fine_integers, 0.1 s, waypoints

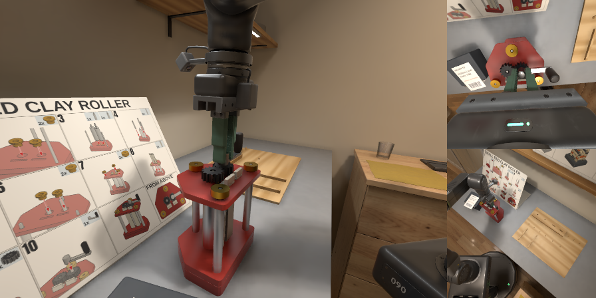R 493 -168 189, 1 0 -100, -64 -77 0, 17. Base. Camera 561 150 291, -20 -94 -28, -98 19 4
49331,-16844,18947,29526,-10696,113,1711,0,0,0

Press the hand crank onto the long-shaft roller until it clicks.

49235,-16786,17750,29523,-10701,62,4,1,9,9
